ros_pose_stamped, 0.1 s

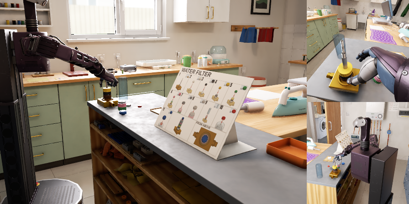R 458 -145 127, -9 56 -82, 99 16 1, 61, tips 13 2 105, 20 76 105, 6 76 105, -9 34 55, -18 33 50. Base. Camera 447 -1765 419, 16 96 -24, 99 -17 -1
pose: {position: {x: 0.4578, y: -0.1446, z: 0.1274}, orientation: {x: -0.616, y: -0.729, z: -0.195, w: 0.227}}
gripper: {position: 0.0611}
thumb: {thumb_x: 0.0127, thumb_y: 0.0023, thumb_z: 0.1046}
index: {index_x: 0.0202, index_y: 0.0757, index_z: 0.1053}
middle: {middle_x: 0.0056, middle_y: 0.0763, middle_z: 0.1053}
ring: {ring_x: -0.0087, ring_y: 0.0341, ring_z: 0.0554}
little: {little_x: -0.0177, little_y: 0.0331, little_z: 0.0499}
base: {forward: 0.0000, left: 0.0000, turn_left: 0.000}

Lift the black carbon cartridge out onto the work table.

pose: {position: {x: 0.4577, y: -0.1437, z: 0.1261}, orientation: {x: -0.616, y: -0.728, z: -0.195, w: 0.227}}
gripper: {position: 0.0610}
thumb: {thumb_x: 0.0130, thumb_y: 0.0022, thumb_z: 0.1046}
index: {index_x: 0.0202, index_y: 0.0759, index_z: 0.1053}
middle: {middle_x: 0.0057, middle_y: 0.0769, middle_z: 0.1051}
ring: {ring_x: -0.0087, ring_y: 0.0341, ring_z: 0.0553}
little: {little_x: -0.0173, little_y: 0.0332, little_z: 0.0501}
base: {forward: 0.0001, left: -0.0001, turn_left: 0.000}
